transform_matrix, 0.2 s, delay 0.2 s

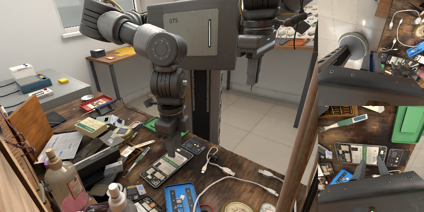R 507 37 46, 0 0 -100, -99 13 0, 33. L 370 230 218, 0 0 -100, 91 -41 0, 8. Base. Camera 915 199 425, -80 -38 -47, -37 92 -11
right matrix: -0.126 -0.992 0.004 0.507 -0.992 0.126 0.001 0.037 -0.001 -0.003 -1.000 0.046; gripper: 0.033
left matrix: 0.413 0.911 0.001 0.370 0.911 -0.413 -0.001 0.230 -0.001 0.001 -1.000 0.218; gripper: 0.008
base: 0.000 0.000 0.000

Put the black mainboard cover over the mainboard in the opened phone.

right matrix: 0.447 -0.894 0.003 0.473 -0.895 -0.447 0.002 0.055 0.000 -0.004 -1.000 0.048; gripper: 0.076
left matrix: 0.413 0.911 0.001 0.370 0.911 -0.413 -0.002 0.230 -0.001 0.002 -1.000 0.218; gripper: 0.000
base: 0.000 0.000 0.001
